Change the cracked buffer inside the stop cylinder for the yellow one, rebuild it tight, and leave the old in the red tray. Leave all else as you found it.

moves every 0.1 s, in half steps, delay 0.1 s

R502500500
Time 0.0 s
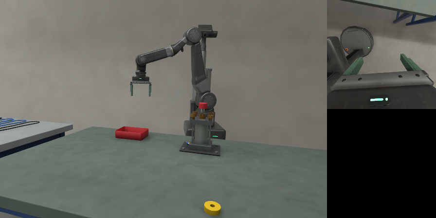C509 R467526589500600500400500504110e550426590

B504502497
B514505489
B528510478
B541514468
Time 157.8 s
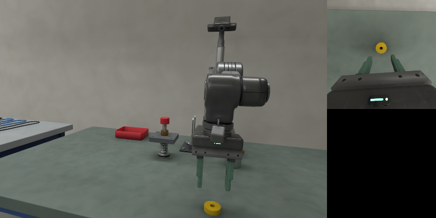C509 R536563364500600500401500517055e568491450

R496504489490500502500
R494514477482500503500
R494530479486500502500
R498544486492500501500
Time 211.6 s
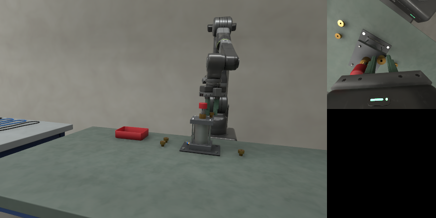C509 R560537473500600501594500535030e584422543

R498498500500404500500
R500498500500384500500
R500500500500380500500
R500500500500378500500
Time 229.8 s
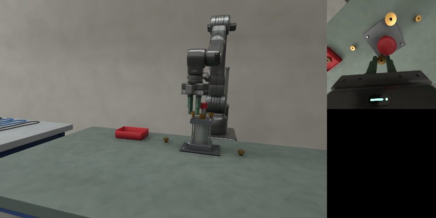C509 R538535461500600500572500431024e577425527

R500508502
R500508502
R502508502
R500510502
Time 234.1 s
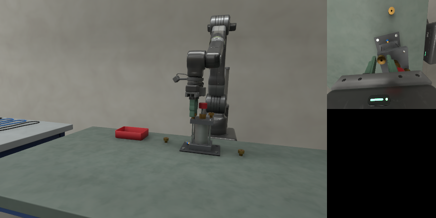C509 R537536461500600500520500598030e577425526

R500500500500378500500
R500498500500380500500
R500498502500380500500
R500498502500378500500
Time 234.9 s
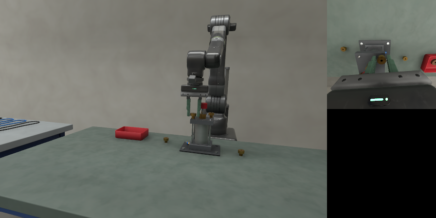C509 R537536461500600500400500497030e577425526

R500498502500380500500
R500498500500378500500
R500498500500378500500
R500500502500380500500
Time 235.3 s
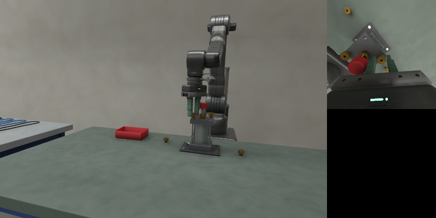C509 R537536461500600500440500420030e577425526

R500500502500380500500
R500500502498378500500
R502498500498378500500
R502498502500380500500
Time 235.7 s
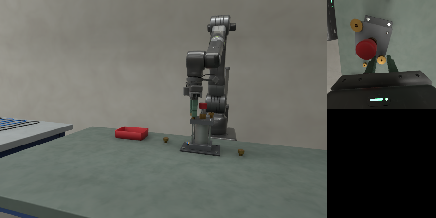C509 R537536461500600500525500403030e577425526

R500500502500388500470
R500500500500428500500
R500500500500472500500
R500498502500494500500
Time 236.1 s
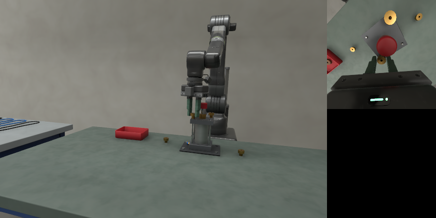C509 R537536461500600500572500430024e577425526

hold
hold
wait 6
R500498502500550500500
R500498502500600500500
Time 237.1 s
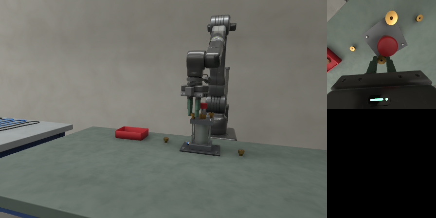C509 R537536461500600500569500428024e577425526

R500498502500618500500
R500498502500620500500
R500498502500620500500
R500498502500620500500
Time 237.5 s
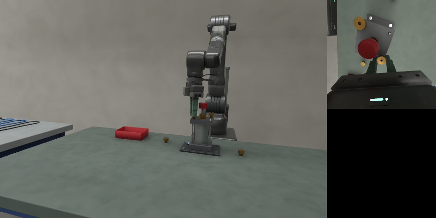C509 R537536461501600500478500402024e577425526

R500498502500622500500
R500498502500622500500
R500498502500620500500
R500498502500620500500
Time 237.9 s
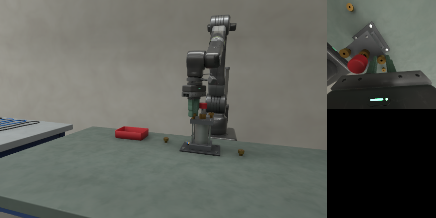C509 R537536461500600500416500446024e577425526

R500498502500622500500
R500500502500622500500
R500500502500620500500
R500500502500620500500
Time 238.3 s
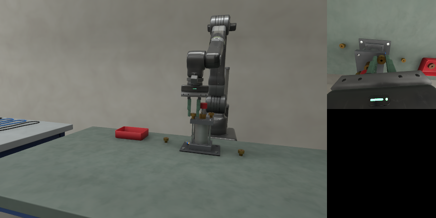C509 R537536461500600500410500543024e577425526

R500500502500622500500
R500500502500622500500
R500500502500620500500
R500500502500620500500
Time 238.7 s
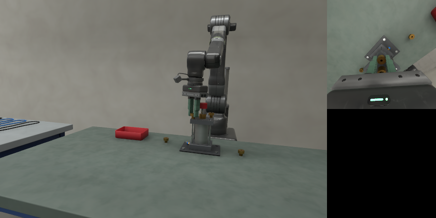C509 R537536461500600500466500594024e577425526

R500500502500622500500
R500500502500622500500
R500500502500620500500
R500500502500620500500
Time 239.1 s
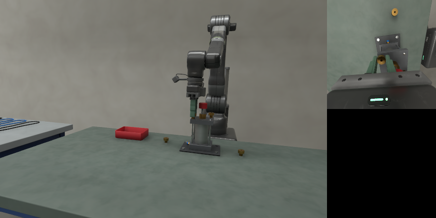C509 R537536461500600500561500579024e577425526

R500500502500622500500
R500500502500614500510
R500500502500572500506
R500500502500520500500
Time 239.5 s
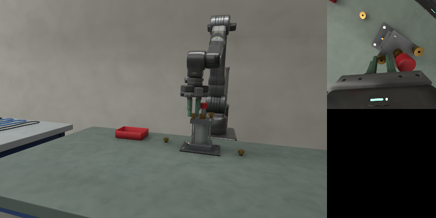C509 R537536461500600500598500519024e577425526

R500500502500456500500
R500498502500406500500
R500498502500384500500
R500498502500380500500
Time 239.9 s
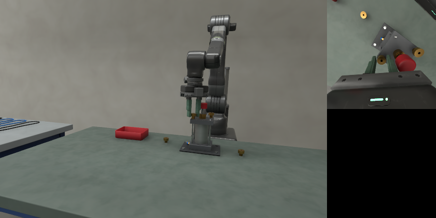C509 R537536461500600501583500556030e577425526

R500498502500378500500
R500498502500378500500
R500500500500380500500
R500500500500380500500
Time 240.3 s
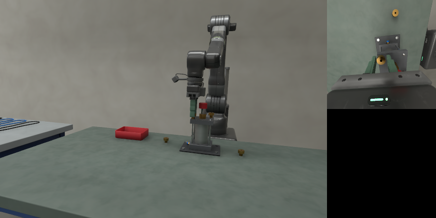C509 R537536461500600500497500600030e577425526

R500498502500380500500
R502498502500380500500
R502500502500378500500
R500500500500378500500
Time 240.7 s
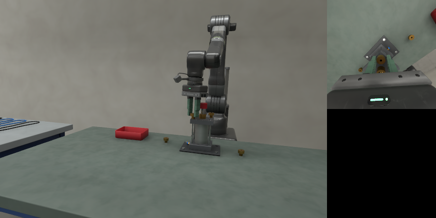C509 R537536461500600500420500560030e577425526

R500498500500380500500
R500498502500380500500
R500498502500378500500
R500500502500378500500
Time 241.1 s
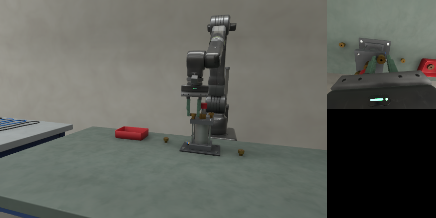C509 R537536461500600500403500475030e577425526

R500500500500380502500
R500500502500380502500
R502498502500380500500
R502498502500380500500
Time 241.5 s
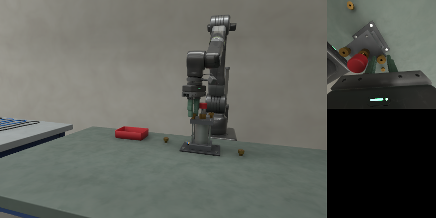C509 R537536461500600500459500409030e577425526

R500498500500378500500
R500500500500378500500
R500500502500380500500
R500498502500388500470
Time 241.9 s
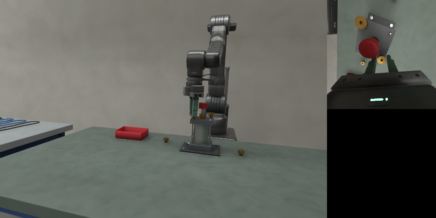C509 R537536461500600500535500406030e577425526

R500498502500428500500
R500500500500470500500
hold
hold
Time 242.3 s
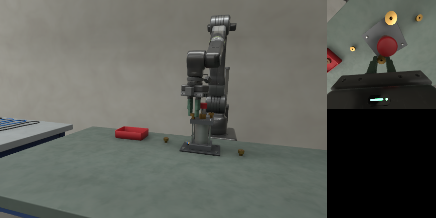C509 R537536461500600500572500431023e577425526

hold
hold
R498500502500552500500
R498500502500602500500
R498500502500620500500
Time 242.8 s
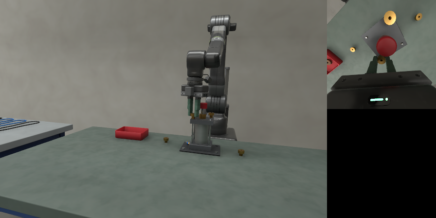C509 R538536461500600500553500415023e577425526

R498500502500622500500
R498500502500624500500
R498500502500624500500
R498500502500622500500
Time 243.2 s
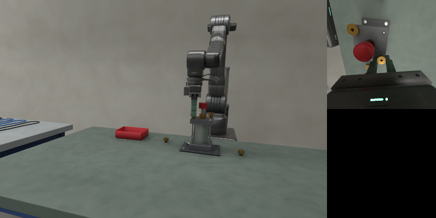C509 R538536461500600500468500405023e577425526

R499500504500622500500
R499500504500624500500
R499500504500624500500
R499500504500624500500
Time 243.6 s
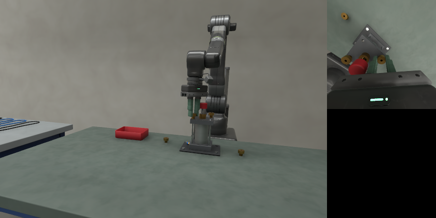C509 R537536461500600500406500466023e577425526

R499500504500624500500
R501500504500622500500
R501500504500622500500
R501500504500624500500
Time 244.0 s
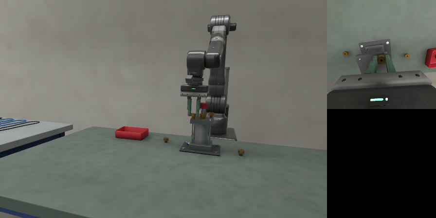C509 R537536461500600500414500552023e577425526

R501500504500624500500
R501500504500624500500
R501500504500624500500
R501500504500622500500
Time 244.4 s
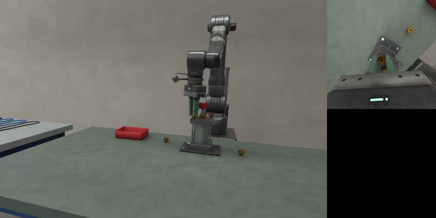C509 R537536461500600500487500599023e577425526

R501500504500622500500
R500500502500624500500
R500500502500624500500
R500500502500622500500
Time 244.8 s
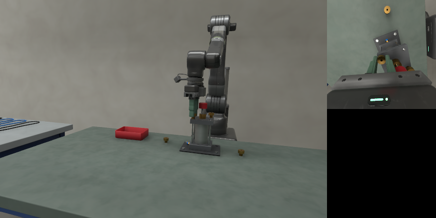C509 R537536461500600500578500563023e577425526

R500500502500614500510
R500500502500572500507
R500500502500520500500
R500500502500456500500
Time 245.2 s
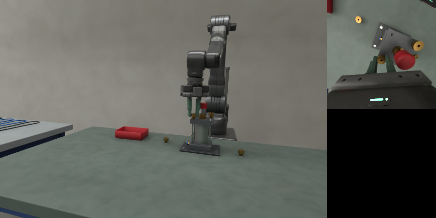C509 R537536461500600501599500515032e577425526

R500500502500406500500
R500500502500384500500
R500498500500380500500
R500498500500380500500
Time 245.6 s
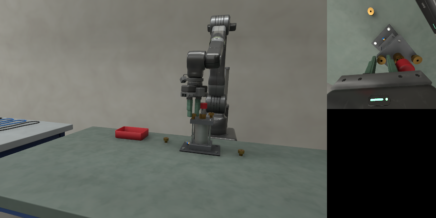C509 R537536461500600500568500573030e577425526

R500500502500378500500
R500500502500378500500
R500498502500380500500
R500498500500380500500
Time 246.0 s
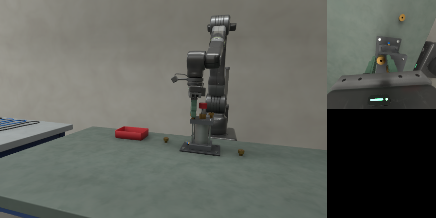C509 R537536461500600500475500597030e577425526

R500500502500378500500
R502500502500378500500
R502500502500380500500
R500498500500380500500
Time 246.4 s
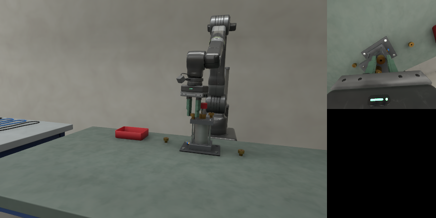C509 R537536461500600500414500550030e577425526

R500498500500380500500
R500500502500380500500
R500500502500378502500
R500500502500378502500
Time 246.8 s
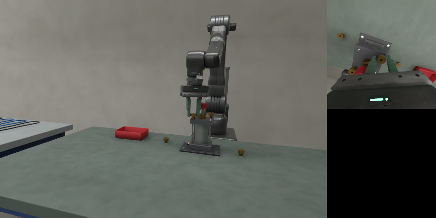C509 R537536461500600500406500465030e577425526

R502498500500380500500
R500498500500380500500
R500500502500380500500
R500500502500378500500
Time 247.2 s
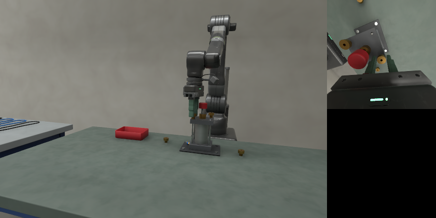C509 R537536461500600500469500405030e577425526

R500500502500378500500
R500498502500380500500
R500498502500388500470
R502498500500428500500
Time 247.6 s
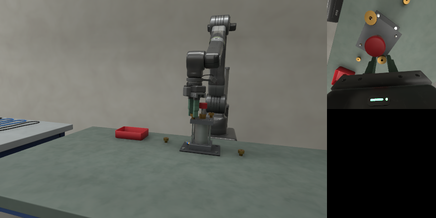C509 R537536461500600500555500416030e577425526

R502500500498472500500
R500500500498494500500
hold
hold
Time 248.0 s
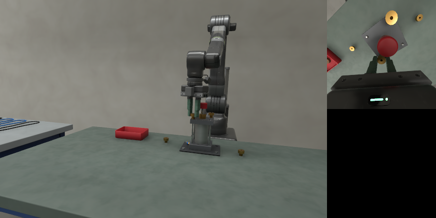C509 R537536461500600500572500431023e577425526

hold
hold
R501498504500550500500
R501500504500600500500
R501500504500620500500
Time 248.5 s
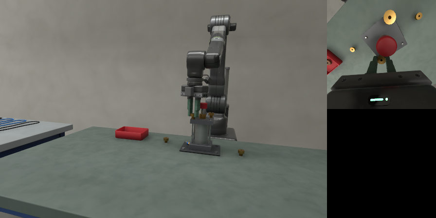C509 R537536461500600500553500415023e577425526

R500500502500622500500
R500500502500622500500
R500500502500622500500
R500500502500622500500
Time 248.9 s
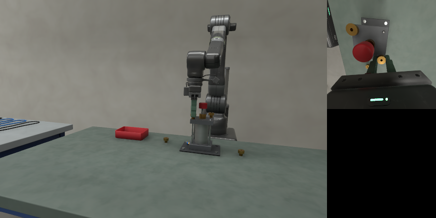C509 R537536461500600500467500405023e577425526

R500500502500620500500
R500500502500620500500
R500500502500622498500
R500500502500622498500
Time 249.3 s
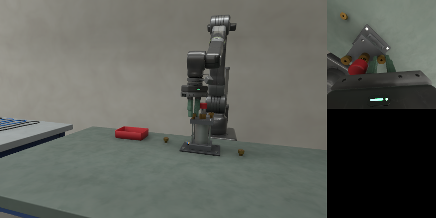C509 R537536461500600500403500477023e577425526

R500500502500620500500
R498500502500620500500
R498500502500622500500
R498500502500622500500
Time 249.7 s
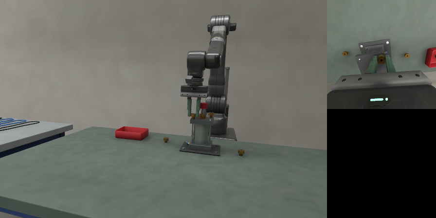C509 R537536461500600500421500562023e577425526

R498500502500620500500
R498500502500620500500
R498500502500622500500
R498500502500622500500
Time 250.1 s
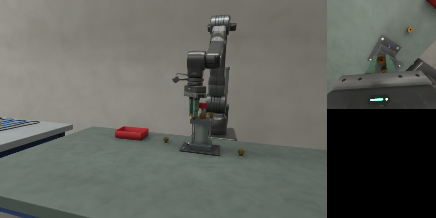C509 R537536461500600500488500599023e577425526

R498500502500620500500
R498500502500620500500
R498500502500622500500
R498500502500622500500
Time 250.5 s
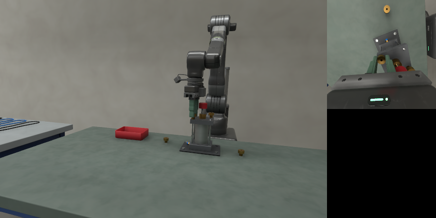C509 R537537461500600500570500572023e577425526

R499500504500612500510
R499500504500572500507
R499500504500522500500
R498500502500456500500
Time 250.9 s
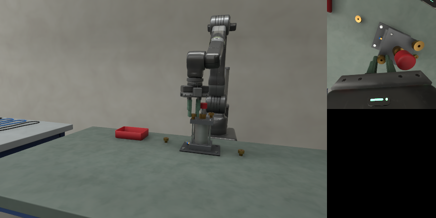C509 R537537461500600500599500514033e577425526

R500498502500406500500
R502498502500384500500
R502500502500380500500
R500500500500378500500
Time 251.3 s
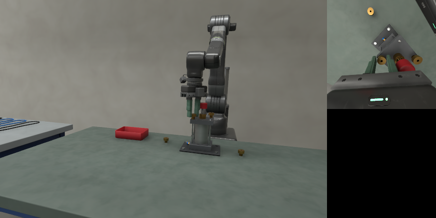C509 R537537461500600500569500573030e577425526

R500500500500378500500
R500498502500380500500
R502498502500380500500
R500498502500378500500
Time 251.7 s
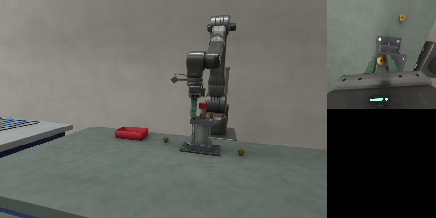C509 R537537461500600500486500599030e577425526

R500500500500378500500
R500500500500380500500
R502500500500380500500
R500498502500380500500
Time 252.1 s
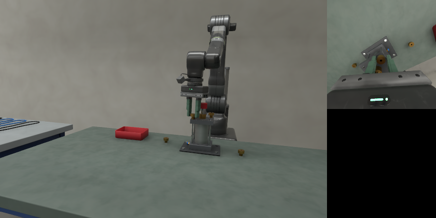C509 R537537461500600500409500541030e577425526

R500498502500378500500
R500500502500378500500
R500500502500380500500
R500500502500380500500
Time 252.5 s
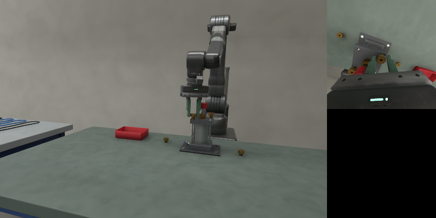C509 R537537461500600500411500454030e577425526

R500498500500380500500
R502498500500380500500
R502500502500378500500
R500500502500378500500
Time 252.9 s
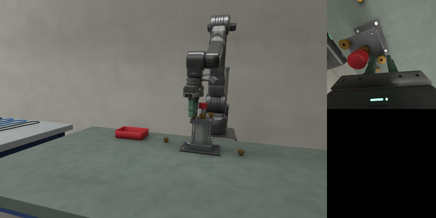C509 R537537461500600500480500402030e577425526

R500500502500380500500
R500498502498380500500
R500498502498386500470
R500498502500428500500
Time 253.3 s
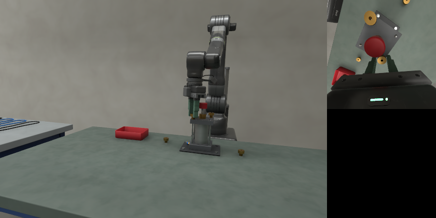C509 R537537461500600500555500416030e577425526

R500500500500472500500
hold
hold
hold
